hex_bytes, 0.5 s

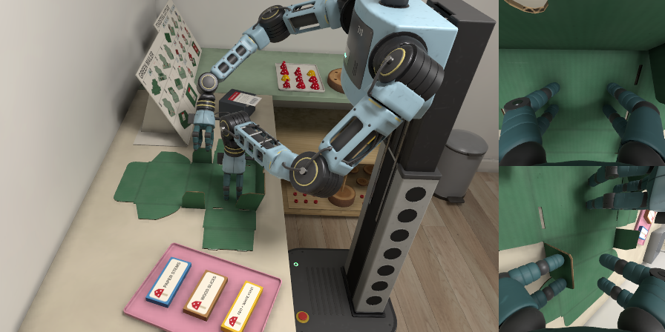R -113 735 1043, -3 77 -64, -1 -64 -77, 42, tips 19 -29 113, 19 29 113, -19 29 113, -19 -29 113. L -10 781 931, 0 100 0, -2 0 -100, 65, tips 19 43 131, 19 -39 131, -19 -44 131, -19 40 131. Base. Camera 1558, 3 60 80, 100 -5 0

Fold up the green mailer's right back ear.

7F985CA347FC7F97EEA148008008008008008008008008008008008008008008008008008005AC8008008008008008008008008008008008008007FE7FD
